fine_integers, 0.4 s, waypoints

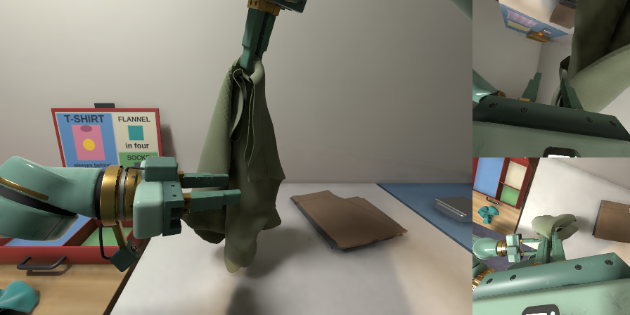R 536 -24 520, 26 21 -94, 58 -82 -2, 6. L 443 16 335, 39 -90 -21, 92 40 0, 40. Base. Head 0 24. Camera 222 0 488, 91 0 -41, 0 -100 0
53616,-2385,52002,-28414,-8986,-4699,616,44283,1648,33514,10142,15572,-8264,4001,0,0,0,4,4222

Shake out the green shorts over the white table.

53637,-2425,52068,-28397,-8977,-4724,698,46295,-781,33326,10138,15556,-8264,4001,1,11,1,3,4225
